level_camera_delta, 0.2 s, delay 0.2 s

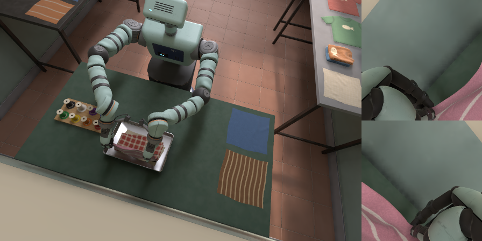R -262 810 245, 0 100 0, -30 0 -96, 0, tips 14 40 101, 18 47 104, 2 42 103. L -82 811 190, 0 100 0, 29 0 96, 0, tips 14 -35 102, 18 -45 104, 7 -43 103. Base. Camera 1754, 7 91 42, 100 -8 0

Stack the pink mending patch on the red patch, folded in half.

R505520521500500500500t504528481i498476487m502493496 L506520521500500500500t504469479i498523487m498508495
